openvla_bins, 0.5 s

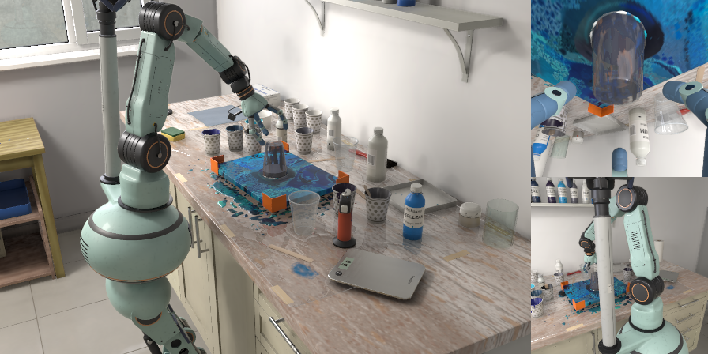R 18 -151 2039, 51 81 29, 54 -56 62, 95, tips 0 -55 147, 48 27 147, -48 28 147. Base. Camera 1800, -2 -91 -41

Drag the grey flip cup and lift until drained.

136 170 144 129 130 128 171 128 128 128 128 128 128 128 128 128 128 128 128
